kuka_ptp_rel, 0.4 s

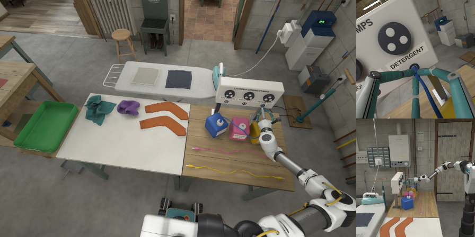R joints 72 68 -105 91 -29 -35 -87, 758 -451 241, 96 -13 -26, -29 -49 -82, 7, tips 0 -9 198, 9 6 199, -8 5 199. Torso joints 455. Base. Camera 41 -2 1146, 53 9 -85, 15 -99 -1

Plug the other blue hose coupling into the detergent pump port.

PTP_REL {A1 0.22, A2 -0.63, A3 0.04, A4 -0.71, A5 0.55, A6 0.25, A7 -0.37}
GRIP(0.0)
SET_base({forward -0.3, left 0.0, turn_left -0.04})
